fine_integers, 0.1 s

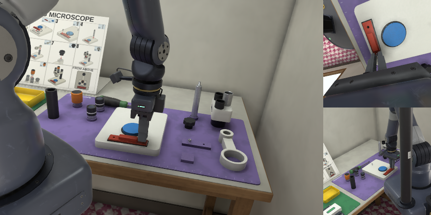R 404 -14 828, 0 1 -100, 90 43 0, 8. Base. Camera -58 -331 1177, 78 46 -43, 54 -84 9
40362,-1424,82848,-16776,-26482,-27,795,0,0,0

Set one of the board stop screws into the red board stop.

40418,-1391,82503,-16778,-26488,-27,0,-1,-2,0
